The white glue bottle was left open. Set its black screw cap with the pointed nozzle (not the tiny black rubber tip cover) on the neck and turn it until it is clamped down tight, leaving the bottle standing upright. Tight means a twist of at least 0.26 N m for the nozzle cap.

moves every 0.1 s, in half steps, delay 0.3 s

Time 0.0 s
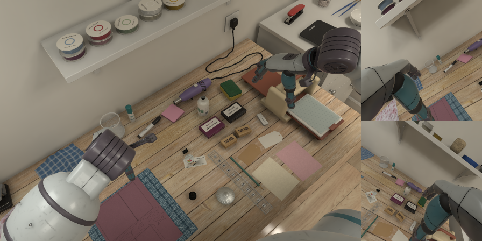C555 R564665391501600500441501580119t521486652i530630654m506630655e682658347 L441675342499600500560501420119t522514652i530370654m506370654e388655233

hold
R492502494500496500500t500503501i500497501m500496500 L503500503502500499500t500497501i500503501m500504500
R480504482500492500500t500507501i500493501m500493500 L506498508505498496500t500493501i500507501m500507500
R462508466500484500500t500510501i500490501m500490500 L511498514508496491500t500490501i500510501m500510500
R445510452500476500500t500511500i500490500m500489500 L515496519511494488500t500489500i500510500m500511500
R432514442500470500500t500510500i500490500m500489500 L520494525514494486500t500490500i500510500m500511500
R423518434500464500500t500510500i500490500m500489500 L524492529517492483500t500490500i500510500m500511500
R419522430500462503500t500511500i500490500m500489500 L528494534520492481500i500509500m500505500
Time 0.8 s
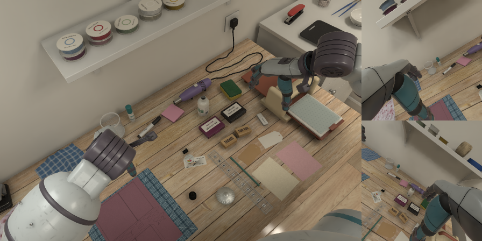C555 R559667387501600500434501576105t521495653i530620655m506622654e681654347 L443675344503600504561501421105t522505653i530380655m506378654e388656234

R417524428498462504500t500511500i500490500m500489500 L529496536521490478500t500494500i500504500m500505500
R417528428498462504500t500511500i500489500m500489500 L531494537521490478500t500499500i500499500m500501500e502520509
R417530431498462501500t500511500i500489500m500489500e450420521 L531496537522490479500t500492500i500503500m500504500
R417534431500462503500t500510500i500490500m500494500e438428525 L529494536522490479500t500499500i500501500m500502500
R420540431498462504500t500507500i500495500m500495500 L529500536522492479500t500495500i500502500m500502500
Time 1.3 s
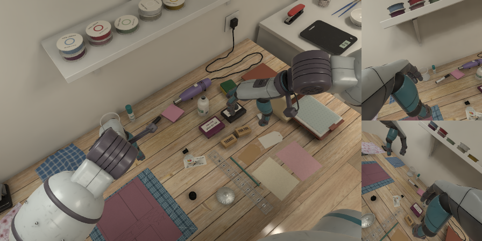C555 R539671370502600500415501552072t521512653i530604655m506604654e676632347 L450673352518596520567503426081t522493653i530392655m506391654e389661237

R421544433498462504500t500502500i500497500m500496500 L531498537522492479500t499501500m500501500
R424548436497462503500t500497500m500499500 L532500536522490479500
R425556437498462501500t500504499i500495499m500498499 L532500536521490478500
R428562440498464504500t500501500i500499500m500499500 L531504537521490478500t500501500
R433570444498464504500t500503500i500498500 L531508537522490479500e510540518
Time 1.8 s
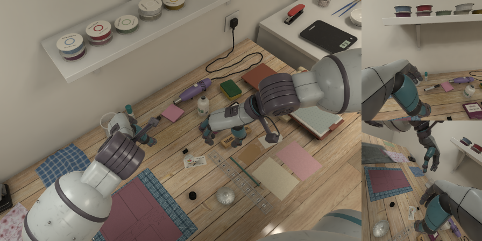C555 R519681353502600501402501522051t521522653i530593655m506593655e660612353 L459672362532587538573503432075t521489653i530393655m506393654e390667241

R440578449498462504500t500507500i500496500m500497500 L531510537522490479500e511542517
R448588455498462501500t500501500i500501500m500499500 L533514537519492482500e515544521
R454594463498462501500t500499500 L536518540516494484500e520544530
R464596472500464503500m500501500 L532528539510496490500e520536533
R476594481498466504500 L529530536
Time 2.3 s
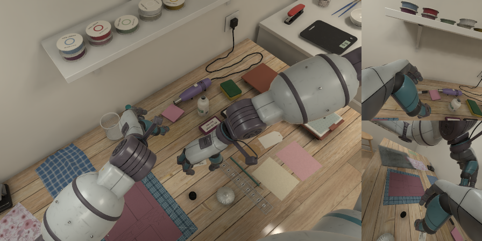C555 R502700338501600501401501486042t522527653i530589655m506591654e630602366 L468672373543570557579501439076t521490653i530393655m506393654e394679247

R487578490500474503500t500499500 L522528526
R495558497498480501500 L517520517
R499536498498488501500 L506514508
R500520500498494501500 L503510503
R500510500501498502500
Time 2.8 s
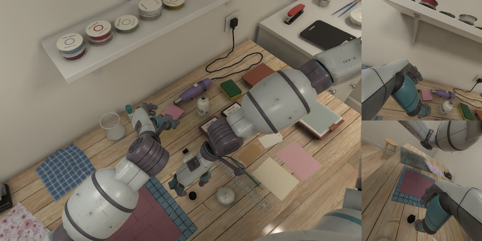C555 R496721333501600500408501462047t521524653i530592655m506592654e614612376 L474679381545566560580499440076t521490653i530393655m506393654e398686254

hold
hold
hold
R500502500i500499500
R497512500t500501500
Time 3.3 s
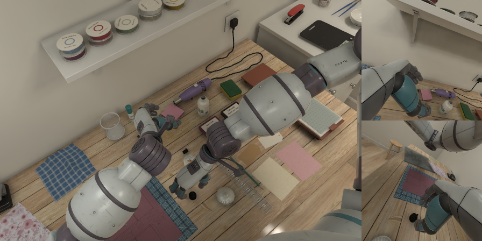C555 R496724333500600500409500459048t521524653i530592655m506592654e613614377 L475680382545566560580500440076t521490653i530393655m506393654e398687255

R493526498t500506500i500496500m500498500
R495542497499498498500t500501500i500499500m500500501
R496550498t500505500i500496500m500498500
R499544498t500498500i500501500m500499500e480528514
R500532500e496532514
R500520500e505532512
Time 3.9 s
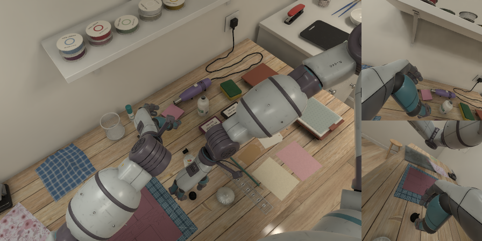C555 R495730332501600500409500458043t521527653i530589655m506591655e608616379 L475680382545566560580500440076t521490653i530393655m506393654e398687255

R500510500e509526508
R500504500
hold
hold
hold
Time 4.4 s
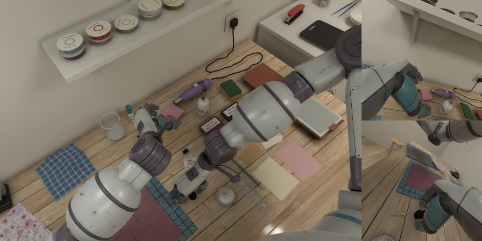C555 R495736332501600500409500458044t521526653i530590655m506590655e608623382 L475680382545566560580500440076t521490653i530393655m506393654e398687254

hold
R498502501
R498506501
R498510501
R500512500
R500512500
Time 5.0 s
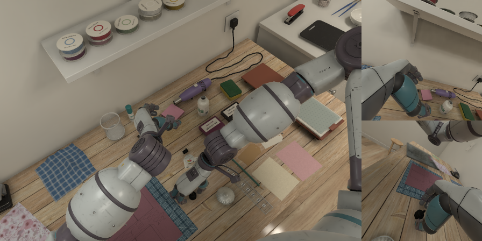C555 R495736332500600500409500458044t521526653i530590655m506590655e608623382 L475680382545566560580500440076t521490653i530393655m506393654e398687255

R500512500
R500512500
R500500500
R501500502
hold
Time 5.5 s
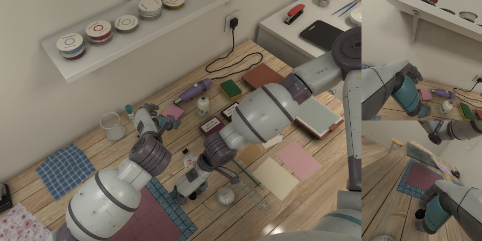C555 R495738332500600500409500458045t521525653i530590655m506590655e607624382 L475680382545566560580500440076t521490653i530393655m506393654e398687255

hold
hold
hold
Rt500503500i500496500m500497500
Rt500505500i500495500m500495500
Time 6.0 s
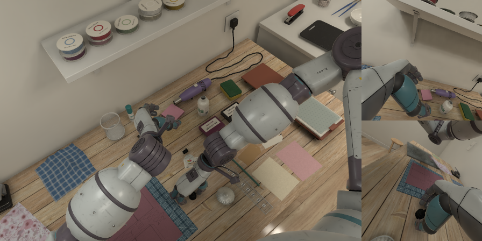C555 R495738332500600500409500458044t521525653i530590655m506590655e607624382 L475680382545566560580500440076t521490653i530393655m506393654e398687255

Ri500494500m500495500
Rt500504500i500494500m500495500
Rt500503500i500494500m500495500
Rt500503500i500494500m500495500
Rt500504500i500494500m500495500
Rt500504500i500494500m500495500
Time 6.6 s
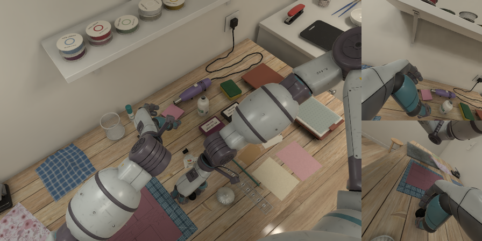C555 R495738332500600500409500458033t522530653i530583655m506584655e607624382 L475680382545566560580500440076t521490653i530393655m506393654e398687255

Rt500504500i500494500m500495500
Rt500499500i500498499m500495500
Rm500495500
Rm500495500
Rm500495500
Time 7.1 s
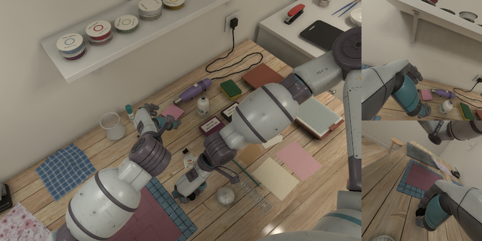C555 R495738332500600500409500458022t521533653i530577655m506575655e607624382 L475680382545566560580500440076t521490653i530393655m506393654e398687255

Rt500505499i500497499m500499499
Rt501518496i500490497m500496497
Rt502526493i500486495m500494496
R500492500
R501476502i499485495m501492497
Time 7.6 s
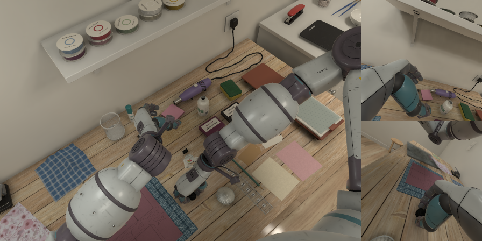C555 R495738332500600500409500458019t521534653i530576654m506572654e607624382 L475680382545566560580500440076t521490653i530393655m506393654e398687255

R504452507t503523493i499484495
R510428515
R519414529500502500500t503525492i499482494
R531410547500504500500t503527491i499481493m500491496
R538416565t504530489i498479492m500490495
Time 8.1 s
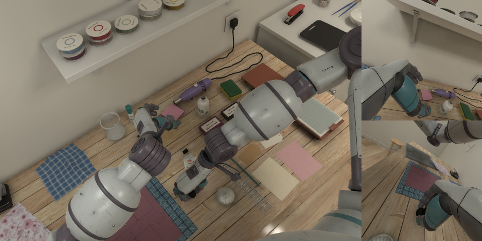C555 R495732333500600500409500458017t521536653i531576654m506571654e610622381 L475680382545566560580499440076t521490653i530393655m506393654e398687255

R539424579500502500500t504531489
R540436589500502500500
R538446596499504498500
R535456603499504498500
R531462607
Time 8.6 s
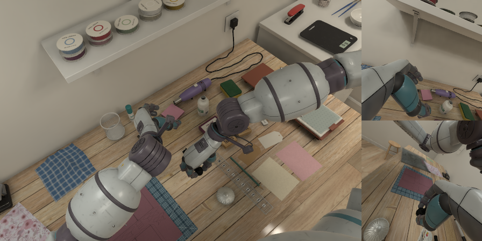C555 R504710350499600500408499460016t521537653i529576655m505570654e636624374 L475680382545566560580500440076t521490653i530393655m506393654e398687254

R527468612502504499500
R523474613
R517480615502504499500 L502506506t500498500i500502500m500503500
R513484616 L510516515i500501500m500501500
R510490619502504499500 L521532529t501490500i500505500m500503500
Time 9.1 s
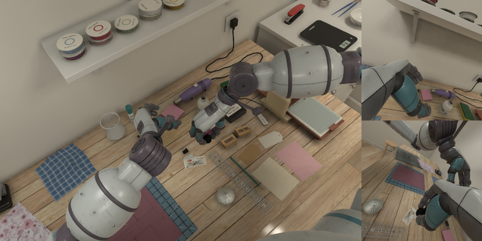C555 R512700376499600500407499463016t521537653i529576655m505570654e645630371 L475680382545566560580500440076t521490653i530393655m506393654e398687255

R504494618 L532548546t500499500i500501500
R499500618502504499500 L543562558t500496500i500502500m500502500e535532549
R490506617 L547570567t500503500e541534557
R486514612502504499500 L550574570e547538557
R483524602 L551576572t500503500e553542558
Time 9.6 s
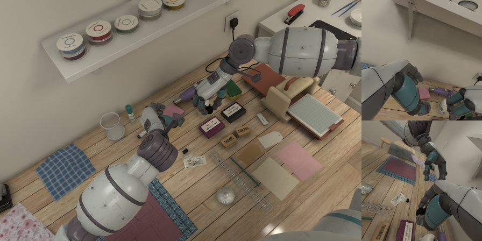C555 R514697403499600499406499465016t521537653i529576655m505570654e642631373 L479687389545566560580499440068t522485653i530397655m506397655e401691259

R482530582 L551574572e554540554
R488538554 L551576572e556540552
R491534530 L551576572e559538553
R496522511 L551576572e562538550
R498510504 L550572570e562534547
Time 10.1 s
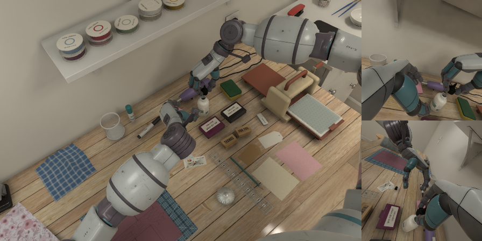C555 R510703428500600499406499466016t521537653i529576655m505570654e626633380 L493708408546566560580499440070t522487653i530397655m506397655e416702276

L548568564e561532543
Rt503530489i500478491m501491496 L540560555e553528536
L530546543e543520527
L519530529e530512517
R500500497 L511516514
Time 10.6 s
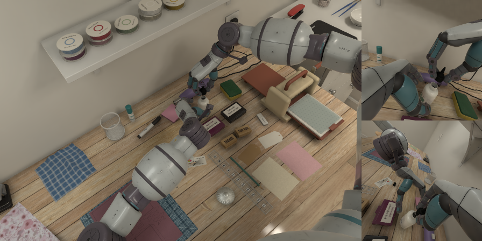C555 R510707430500600500406500467016t521537653i529576655m505570654e625635381 L504724424545566560580499440070t522487653i530397655m506397655e428708286

L505508506
hold
hold
hold
hold
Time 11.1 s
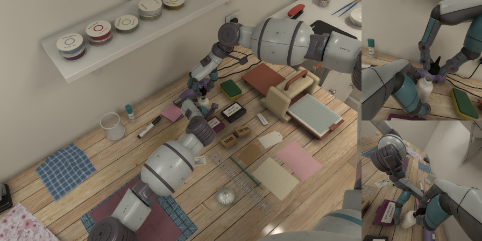C555 R510707430500600500406500467016t521537653i529576654m505570654e625634381 L508730429545566560580500440070t522487653i530397655m506397655e435711290

hold
R500502500
R499506498
R499510496
R501512494
R501512494
R500512497
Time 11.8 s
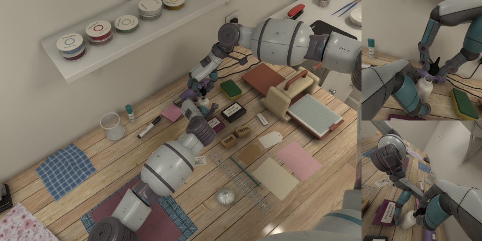C555 R510708429500600500406500466016t521537653i529576654m505570654e625635381 L508730429545566560580500440070t522487653i530397655m506397655e435711290

R500512500
R500512500t502530489m502492497
R500510500
R500510500
R500512500
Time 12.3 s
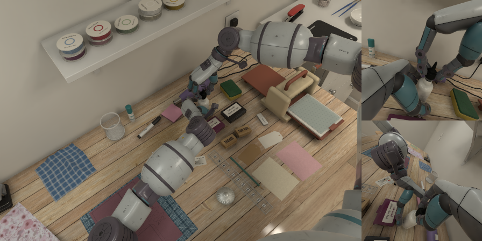C555 R510711429500600500406500467016t521537653i529576654m505571654e625636381 L508730429545566560580500440070t522487653i530397655m506397655e435711290

R500514500
R500514500
R500512500
R500510500
R500510500
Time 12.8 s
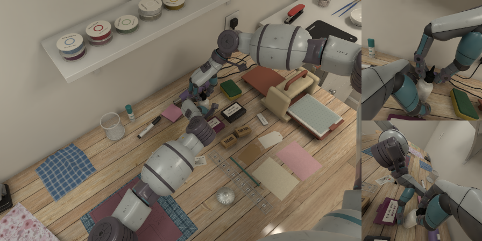C555 R510714429500600500406500466017t520537653i529576654m506571655e625637381 L508730429545566560580500440070t522487653i530397655m506397655e435711290

R500510500
R500500500
hold
hold
hold
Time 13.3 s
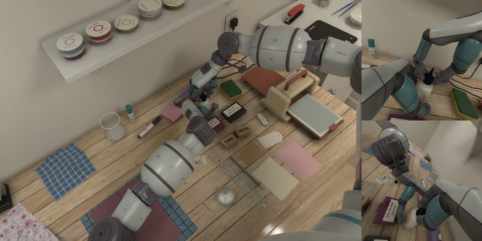C555 R510715428499600500406499467017t520536653i529575654m506571655e625638382 L508730429545566560580500440070t522487653i530397655m506397655e435711290

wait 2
R498502501500502500500 Lt500498500i500502500m500502500
Rt505531489 Lt500495500i500504500m500505500
R500502500500502500500 Li500504500
R500502500500502500500 Lt500496500i500505500m500505500
Lt500496500i500505500m500505500
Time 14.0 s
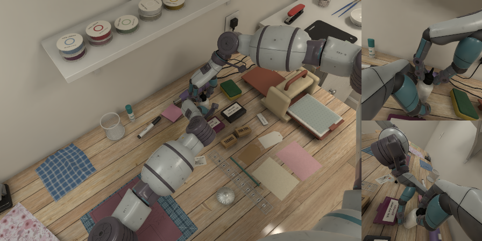C555 R510715429500600500406500467017t520536653i529575654m506571655e625637382 L508730429545566560580500440069t522487653i530397655m506397655e435711290

R500502500500502500500 Lt500496500i500505500m500505500
Lt500496500i500506500m500505500
R500502500500502500500 Lt500496500i500506500m500505500
R500502500500504500500 Lt500496500i500506500m500505500
Lt500496500i500506500m500505500
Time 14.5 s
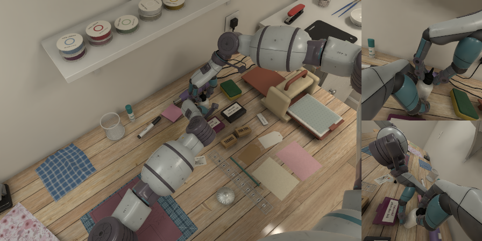C555 R510715429500600500405500469017t520536653i529576654m506571655e625637381 L508730429545566560580500440055t522480653i530405655m506405655e435711290

R500502500500506500500 Lt499496500i500506500m500505500
R498502501500514500500 Lt499500500i500502500m500501500
R498502501500532500500 Lt501488498i500508498m500503499
R498502501500548500500 Lt502476494i500515495m500507497
R500502500500558500500 Lt503466491i500522493m500511496
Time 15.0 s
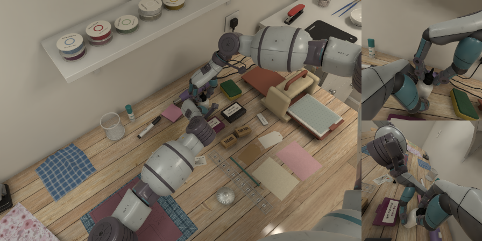C555 R510715429499600500404500472017t520536653i529575654m506571655e627637381 L508730429545566560580500440043t521476654i530413655m506413655e435711290

R501502502500562500500 Lt503468491
R500502500500562500500 Lt503468491i499523493m500512496
R500502500500558500500
R499502498500552500500
R500502500501548502500
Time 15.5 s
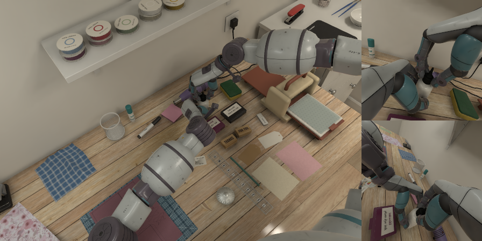C555 R510715429500600500401500511017t520536653i529575654m506571655e631629377 L508730429545566560580500440040t521473653i530414654m506413654e435711290

R500502500502546499500
R500502500502546499500e408384464
R498502501500544497500e410402466
R500502500499544498500e444444479
R500502500499544498500e483492498
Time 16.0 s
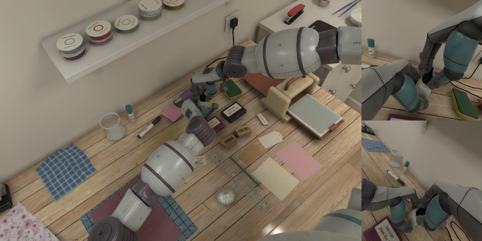C555 R510715429499600499416500554017t520536653i529575654m506571654e623608371 L508730429545566560580500440039t521473653i529414654m505413654e435711290

R501502502502546499500e510522512 L501500502
R501502502502546499500e517538520
R498502501502562499500e506544526
R498502501500582500500e471530524
R498504501500598500500t506531489m500490496e454540532
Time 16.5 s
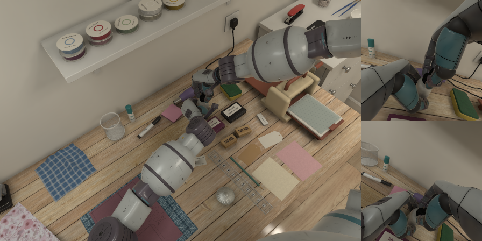C555 R510715429500600500446500584017t520536653i529576654m506571654e614599369 L508730429545566560580500440039t521474653i529414654m505413654e435711290

R497504500499606498500e449568545 L499500498
R500504500499610498500e444588551
R503504500499610498500e430582544
R502504499497610497500 L501500502
R499504498497610497500e400530517 L500500500
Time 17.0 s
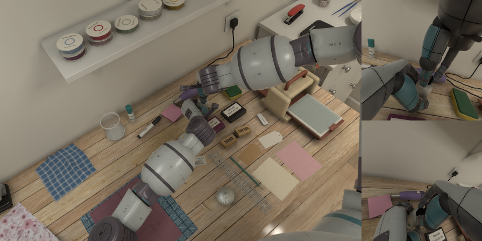C555 R510715429499600500509500600016t521536653i529575654m505570654e609609376 L508730429545566560580500440039t521473653i529414654m505413654e435711290

R497504497497598497500
R499504498497580497500t504529490i500480492m501493496
R502504499497552497500t502515496i500490497m500497498
Rt500500499i499500500m500500501 L500500500
Rt500499500i499501500m500500501
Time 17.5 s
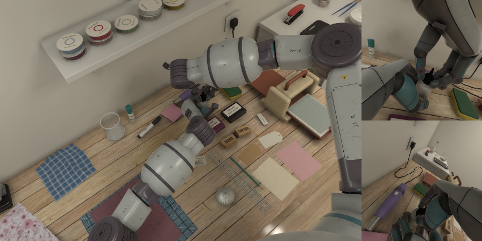C555 R510715429499600501588500547016t522536653i529575654m505570654e587621382 L508730429545566560580500440039t521473653i529414654m505413654e435711290

Rm500501500
R500504500498496501500t501501500i500501500
R497502500498490501500t501500500i500502500m500502500
R499502498497476500500t501496500i500506500m500507500
R499502498499456498500t500495500i501508500m501513500
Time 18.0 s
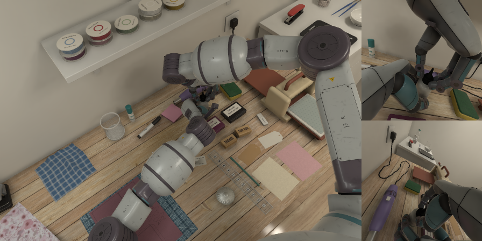C555 R511715429500600501595499532021t521533653i529577654m505570654e584622383 L508730429545566560580500440039t521473653i529414654m505413654e435711290

R500500500500430500500t500497500i501506500m501514500e557490497
R500498500501406502500t499500500i501502500m501507500
R502498499501392502500t500503500i500499500
R500498497501388502500m500499500
R500500497501386502500
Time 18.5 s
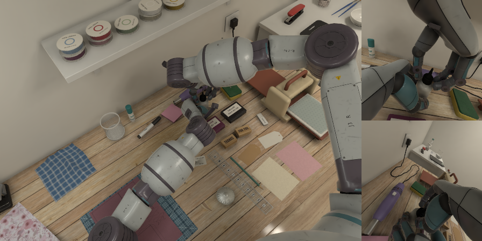C555 R510716429501600500581500558035t522529653i530585654m506583654e590620382 L508730429545566560580500440039t521473653i529414654m505413654e435711290

R502500499501386502500e629530484
R503500500500392503500
R503498500500400503500e596526481
R500498500500408503500
R500498500500420503500
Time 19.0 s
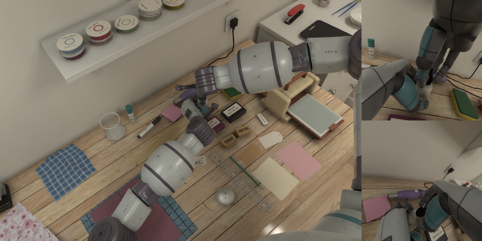C555 R510716429502600500490500600032t522532653i530584654m506584654e622623379 L508730429545566560580500440039t521473653i529414654m505413654e435712290

R501500502498432504500
R503498503498438504500
R501498504500440503500
R500498503500440503500e517540504
R498498504498440501500e515566511
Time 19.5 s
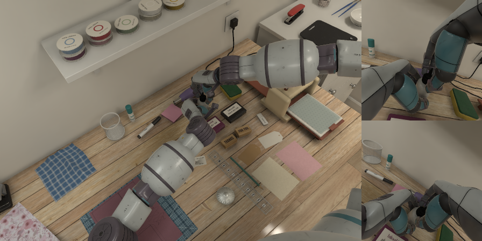C555 R510716429501600500428501569032t522532653i530584654m506584654e634627376 L508730429545566560580500440039t521473653i529414654m505413654e436711290

R500500503498440501500e511576514
R500500503498438501500
R501500502498434501500
R498500501498432501500
R498500501499426498500
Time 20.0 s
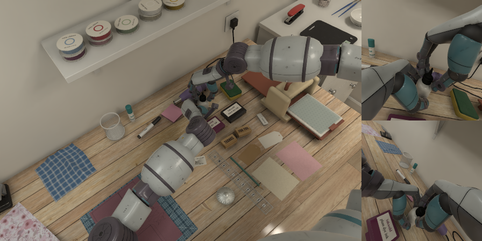C555 R510716429501600501403500524032t522532653i530584654m506584654e636640378 L508730429545566560580500440039t521473653i529414654m505413654e435711290

R498502501499414498500
R497500500499408498500t500501500i500499500m500499500
R496500498497416500500t500504500i500496500m500496500
R496498498499434498500e424514521
R497500500499462498500t499504500i500499500m500496500
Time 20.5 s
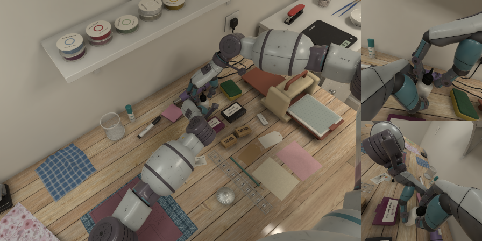C555 R510716429500600501409500459032t522532653i530584654m506584654e623647384 L508730429545566560580500440039t521473653i529414654m505413654e436711290

R500500500t499504500i500502500m500496500
Rm500496500
R500498500t500504500i500501500m500496500
Rt500499500m500499500
Rt501509498i500494499m500498499
